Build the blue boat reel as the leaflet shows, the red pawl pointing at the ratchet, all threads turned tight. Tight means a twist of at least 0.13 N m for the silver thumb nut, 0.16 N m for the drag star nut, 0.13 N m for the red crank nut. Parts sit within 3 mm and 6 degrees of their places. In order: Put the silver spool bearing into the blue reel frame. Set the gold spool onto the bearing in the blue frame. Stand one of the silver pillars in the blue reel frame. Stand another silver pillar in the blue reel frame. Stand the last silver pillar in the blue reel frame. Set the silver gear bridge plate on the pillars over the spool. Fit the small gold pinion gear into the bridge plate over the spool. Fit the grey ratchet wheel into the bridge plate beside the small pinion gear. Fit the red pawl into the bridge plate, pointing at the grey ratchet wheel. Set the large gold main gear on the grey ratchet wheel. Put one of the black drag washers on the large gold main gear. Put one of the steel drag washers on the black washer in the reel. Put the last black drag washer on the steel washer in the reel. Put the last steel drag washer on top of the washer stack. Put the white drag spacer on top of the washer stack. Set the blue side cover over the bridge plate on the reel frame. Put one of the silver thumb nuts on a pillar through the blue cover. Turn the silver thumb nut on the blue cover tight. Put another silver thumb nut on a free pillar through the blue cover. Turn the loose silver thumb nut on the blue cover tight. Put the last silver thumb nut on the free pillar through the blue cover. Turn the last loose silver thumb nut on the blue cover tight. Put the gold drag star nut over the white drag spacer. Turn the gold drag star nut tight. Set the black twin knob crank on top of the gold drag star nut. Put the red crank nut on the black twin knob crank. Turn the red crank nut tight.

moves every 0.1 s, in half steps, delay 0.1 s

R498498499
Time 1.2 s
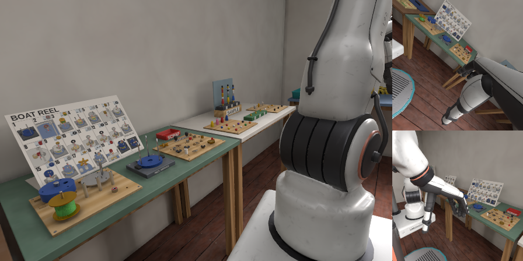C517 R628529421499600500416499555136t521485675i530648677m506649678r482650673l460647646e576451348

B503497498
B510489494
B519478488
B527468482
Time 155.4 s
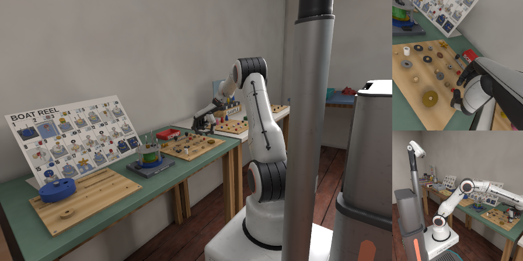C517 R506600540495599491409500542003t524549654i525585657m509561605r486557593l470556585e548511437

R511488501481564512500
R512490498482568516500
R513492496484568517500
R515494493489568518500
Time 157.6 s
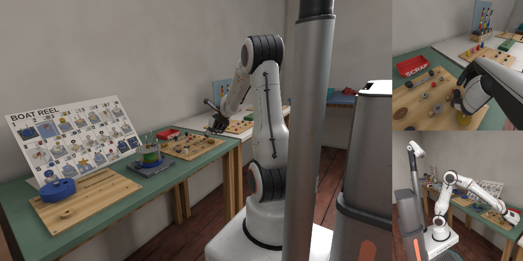C517 R507602539446583512524501597003t524549654i525585657m509561605r486557593l470556585e548498410

R498520499
hold
hold
Rt500502500i500497500
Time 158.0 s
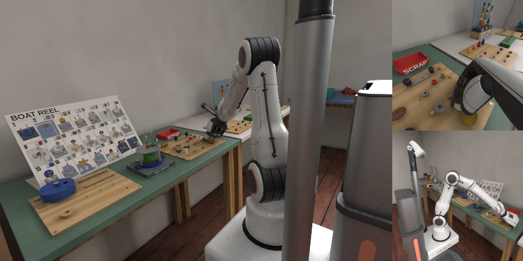C517 R506605539447584512525501597003t524549654i525585657m509561605r486557593l470556585e548498412

Rt500504500i501495500
Rt500504500i501495500
R499498498t500504500i501495500
Ri500495500
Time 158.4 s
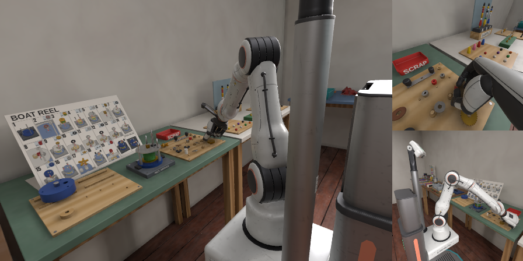C517 R506605539447584512525501597000t524553654i526580657m509561605r486557593l470556585e548498412

Rt500503500i500495500
Rt500500499i500499499
Rt500502498i500497497m500500496r500501497l501500497
Rm500499495r500500496l501500496
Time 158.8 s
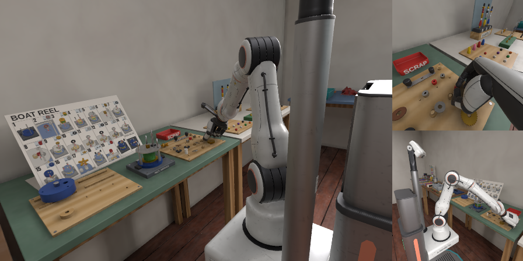C517 R506605539447584512525501597000t524553655i526578657m509561605r486557593l470556585e548498411

Rt501503499i501497499m500500495r500500496
Rm500500495r500500496l501501496
Rm500500496r500501496
Rm500500496r500501496l500501497
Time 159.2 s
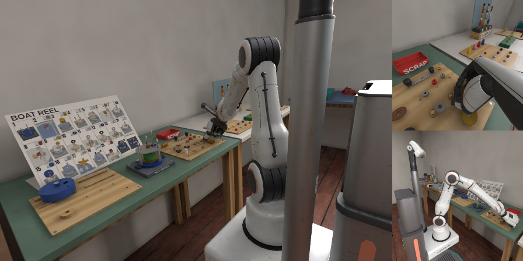C517 R506605539447584512525501597000t525553655i527578657m509561598r486557588l470557579e548498412

R501496498
R499484498m500501498r500502498l500501498
R499468496
R490452486
